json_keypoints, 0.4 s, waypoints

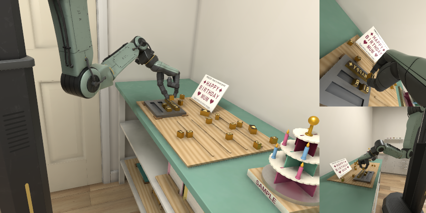R 547 2 91, -1 -31 -95, 88 -46 14, 7, tips 20 38 148, 21 75 150, 8 54 75, -13 51 68. Base. Camera -246 -674 452, 68 63 -38, 70 -71 6
{"arm": {"points": [549.2, 39.1, 204.6, 535.7, 8.1, 88.7, 559.2, -4.2, 92.3], "thumb": [19.7, 38.5, 148.1], "index": [20.9, 74.9, 149.7], "middle": [8.3, 53.8, 75.5], "ring": [-13.5, 51.4, 67.6]}, "base": [0.0, 0.0, 0.000]}

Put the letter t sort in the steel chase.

{"arm": {"points": [542.0, 81.2, 174.7, 534.0, 48.9, 58.9, 552.1, 40.9, 61.7], "thumb": [20.5, 47.1, 146.3], "index": [21.8, 66.5, 147.4], "middle": [8.2, 53.8, 75.4], "ring": [-13.5, 51.4, 67.5]}, "base": [0.1, 0.0, 0.000]}
